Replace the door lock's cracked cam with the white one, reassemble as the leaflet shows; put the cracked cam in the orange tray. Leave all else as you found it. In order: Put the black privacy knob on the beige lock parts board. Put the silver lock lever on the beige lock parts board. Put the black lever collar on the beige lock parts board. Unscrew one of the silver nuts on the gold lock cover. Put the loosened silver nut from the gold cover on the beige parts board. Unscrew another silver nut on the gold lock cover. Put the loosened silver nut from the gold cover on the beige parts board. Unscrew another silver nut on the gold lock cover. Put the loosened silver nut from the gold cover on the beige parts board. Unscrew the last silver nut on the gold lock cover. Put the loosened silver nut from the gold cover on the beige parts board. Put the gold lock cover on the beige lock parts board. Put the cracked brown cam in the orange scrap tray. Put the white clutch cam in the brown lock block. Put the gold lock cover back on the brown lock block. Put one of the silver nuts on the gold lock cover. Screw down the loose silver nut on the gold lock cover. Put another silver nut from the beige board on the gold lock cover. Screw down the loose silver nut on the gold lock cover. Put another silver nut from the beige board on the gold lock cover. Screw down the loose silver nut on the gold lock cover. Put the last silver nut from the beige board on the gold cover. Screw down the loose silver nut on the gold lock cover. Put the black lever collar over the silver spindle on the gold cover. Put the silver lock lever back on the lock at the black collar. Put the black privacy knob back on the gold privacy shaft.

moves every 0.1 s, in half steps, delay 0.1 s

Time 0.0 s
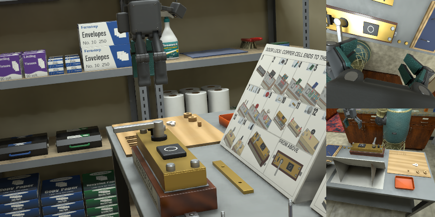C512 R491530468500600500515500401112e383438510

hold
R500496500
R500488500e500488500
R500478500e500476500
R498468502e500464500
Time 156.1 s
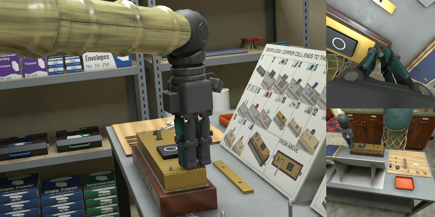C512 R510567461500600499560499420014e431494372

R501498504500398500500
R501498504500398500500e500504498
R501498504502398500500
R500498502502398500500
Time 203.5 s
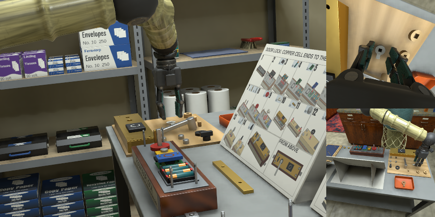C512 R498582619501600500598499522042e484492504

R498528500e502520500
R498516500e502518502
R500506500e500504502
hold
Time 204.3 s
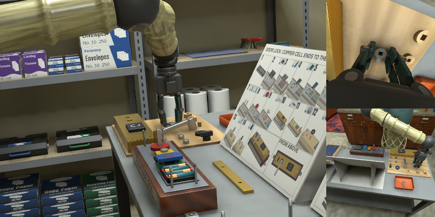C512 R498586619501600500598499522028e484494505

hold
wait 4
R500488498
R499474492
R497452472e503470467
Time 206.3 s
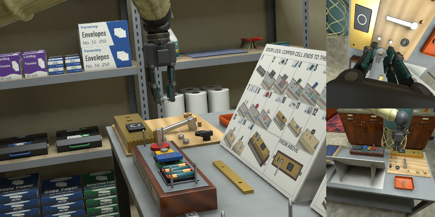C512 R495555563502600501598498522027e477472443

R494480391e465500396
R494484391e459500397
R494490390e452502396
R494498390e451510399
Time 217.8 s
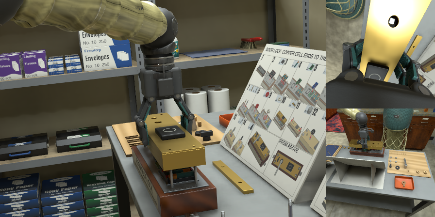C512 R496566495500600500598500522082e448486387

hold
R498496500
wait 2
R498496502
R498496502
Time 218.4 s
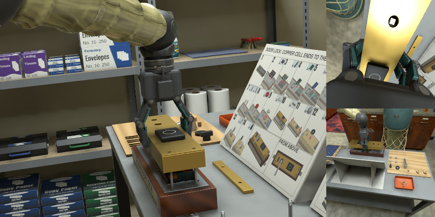C512 R496566495500600500598500522082e448485387

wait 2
R498498502
R500504502
R500508502
R500508502
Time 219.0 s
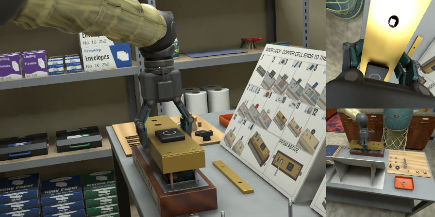C512 R496567495500600500598500522082e448486388

R498508502
R498508500
R498508500
R500508500
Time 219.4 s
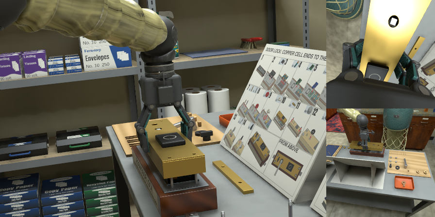C512 R496569495500600500598500522082e448486388

R500508502
R500508502
R498508502
R498508500e502514500
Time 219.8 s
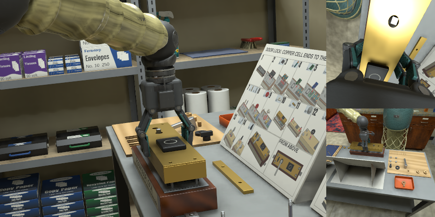C512 R496572496501600500598500522082e449487388

R498508500e502514500
R500508500e500504498
R500508502
R500502502500498500500
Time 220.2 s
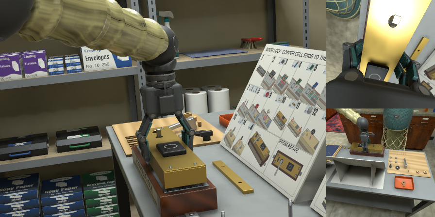C512 R496574496500600500598500522082e449489388

R500498502500496500500
R500498502
R498498502500498500500
R498498502500502500500
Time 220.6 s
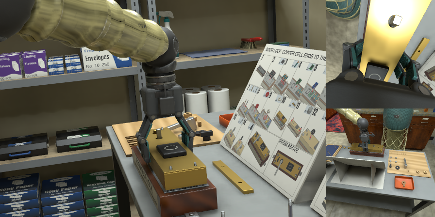C512 R496575496500600500597500523082e449489388

R498496502500504500500
R498496500
hold
R498498498500498498500
hold
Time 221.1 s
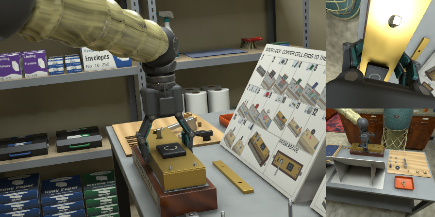C512 R496575496500600500598500522082e449489388

R500496498500498500500
R500496500
R502496500500502500500
R502498502500504500500
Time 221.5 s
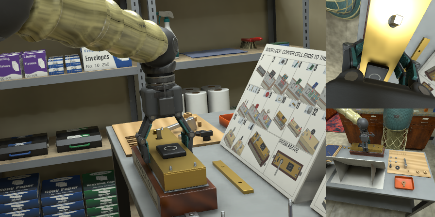C512 R496575495501600500597499522082e449489388

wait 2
R498500502498500500500
hold
R498500500
hold
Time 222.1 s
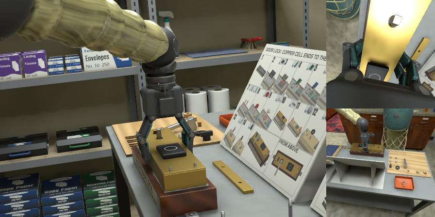C512 R496575495500600500598500522082e449489388

hold
R500498502500498500500
R502496502
R500496502
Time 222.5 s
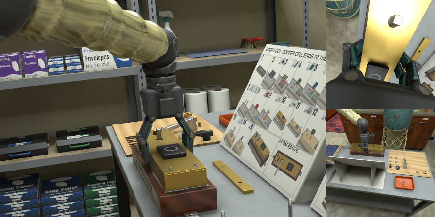C512 R496575496500600500597500522082e449489388

hold
R498498502500500500500
R496498503500502500500
R496498503500504500500
R498498500500502500500
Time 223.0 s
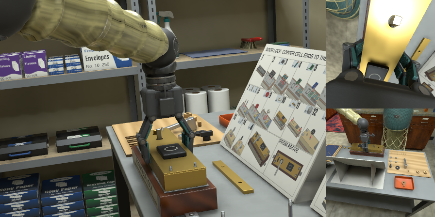C512 R496575496500600500598500522082e450489388

R498498498500500500500
R498496498500496500500
R500496498
hold
R500498500500500500500
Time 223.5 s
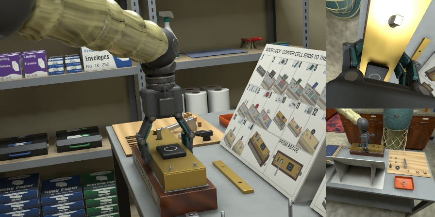C512 R496575495500600500597500523082e449488388

R502498500500504500500
R502498502
hold
R500498502
R498498502500500500500
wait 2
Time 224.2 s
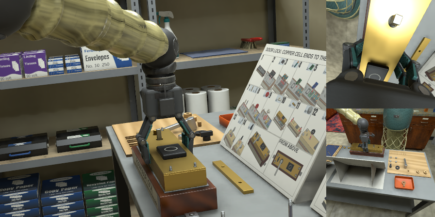C512 R496575496501600500598500522082e449488388

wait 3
R500498500
Re500510498
hold
hold
R498500502500500500520
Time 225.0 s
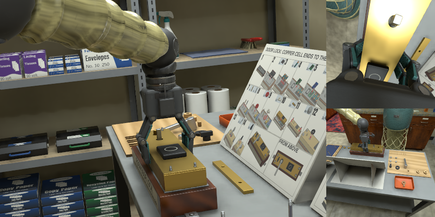C512 R496575495500600500598500522082e449490388

hold
hold
R500500500
R500498500
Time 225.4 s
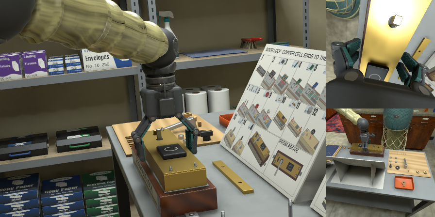C512 R496575496501600500598500522102e449490388

R500486500
R500470502
R498442502
R498420502
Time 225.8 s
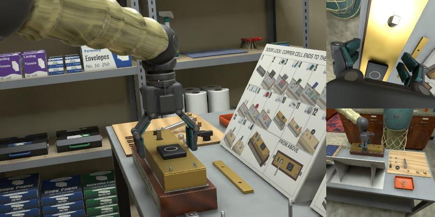C512 R496571495501600500598500522102e448486388

R500416512e494468501
R501424528500502500460e509472519
R500444559500506500460e529470542
R498464587500510500460e550470569
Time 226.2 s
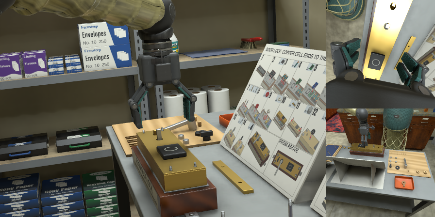C512 R496554500501600500598499521097e450479391

R499486606498512500460e563476585
R498504610500512500463e564482595
R496520610500512500500e560486595
R498530608502512500500e556496596
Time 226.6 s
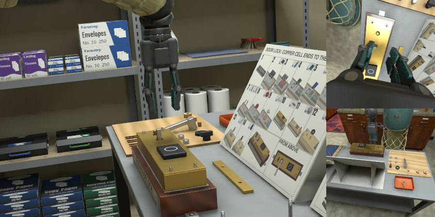C512 R496552522501600499599499512029e464475411

R499538606502512500500e552504595
R499546604502512500500e550512595
R498558598502510500500e546522594
R498566587502510500500e541532587
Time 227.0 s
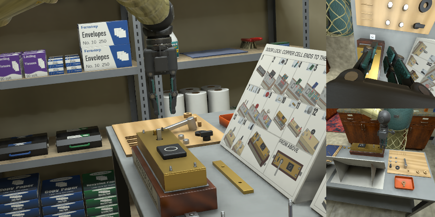C512 R495561545500600499600500503028e475477432

R498574571502508500500e532534574
R499572553502506498500e525538555
R499558529
R500540510
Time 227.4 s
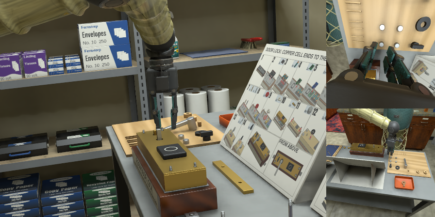C512 R495577559500600500600500498028e481484445

R500520502
hold
hold
hold
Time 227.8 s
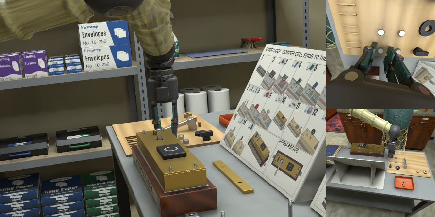C512 R495580560501600500600499498028e481485446

hold
hold
R502498498
hold
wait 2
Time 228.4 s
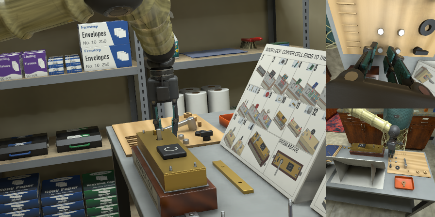C512 R495579559501600500600499498028e481485445

R498514502
R498526500
R500530500e505522503
R500528500
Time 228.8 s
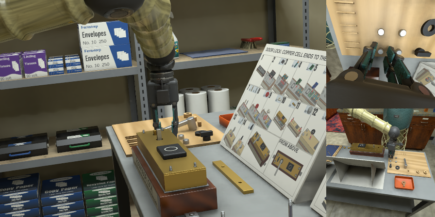C512 R495584559501600500600499498028e482488446

R500518500
hold
hold
R498500500500502500482
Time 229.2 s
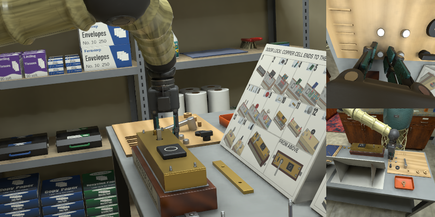C512 R495586559501600500600499498028e482489446

hold
hold
hold
hold
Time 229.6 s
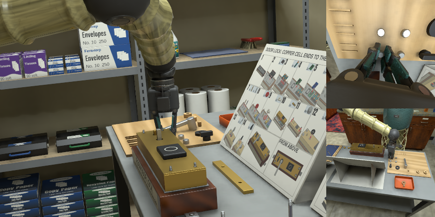C512 R495586559501600500600499497014e482489446

R500500500500498500496
R500500500500500500505
hold
hold
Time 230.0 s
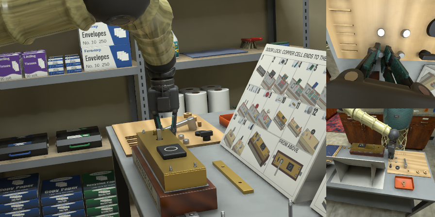C512 R495586559501600500600499497014e482489446

R500486502
R500468500
R500444498500498500500e492474491
R501426492500494500500e489470480
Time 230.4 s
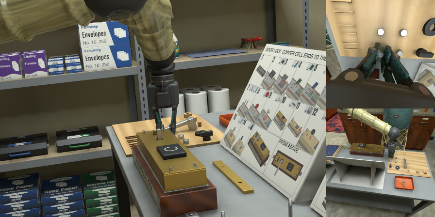C512 R495580559501600500600499498014e481485445

R505422469498480500500e482464462
R509428446498466500500e476470441
R510442427500458502500
R513452419500452502500
